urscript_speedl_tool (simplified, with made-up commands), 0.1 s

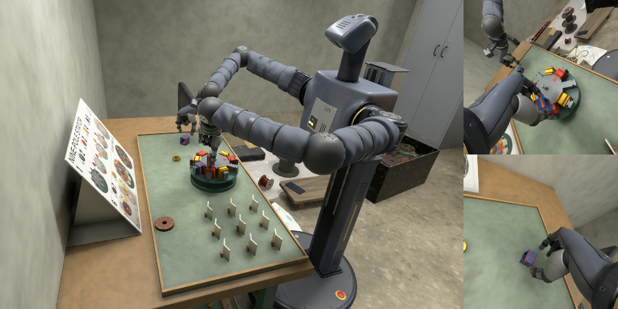R -153 555 1182, 0 100 0, -91 1 41, 27, tips 15 18 124, 15 75 126, 7 44 74, -10 41 66, -22 39 59. L -19 480 852, -1 100 0, 2 0 -100, 15, tips 15 -26 124, 15 -67 125, 6 -45 63, -10 -42 56, -22 -41 51. Base. Camera 628, 4 48 87, 100 -9 0

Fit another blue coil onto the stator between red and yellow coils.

right: speedl(in_tool([0.000, 0.000, 0.000, 0.00, 0.00, 0.00]), a=5)
right: rq_move(185)
right: set_thumb([0.000, 0.000, 0.000])
right: set_index([0.000, 0.000, 0.000])
right: set_middle([0.000, 0.000, 0.000])
right: set_ring([0.000, 0.000, 0.000])
right: set_little([0.000, 0.000, 0.000])
left: speedl(in_tool([0.242, -0.064, 0.000, -0.08, 0.02, 0.88]), a=5)
left: rq_move(254)
left: set_thumb([0.000, 0.000, 0.000])
left: set_index([0.000, 0.000, 0.000])
left: set_middle([0.000, 0.000, 0.000])
left: set_ring([-0.009, -0.016, -0.011])
left: set_little([0.000, 0.000, 0.000])
set_base([0.000, 0.000, 0.00])
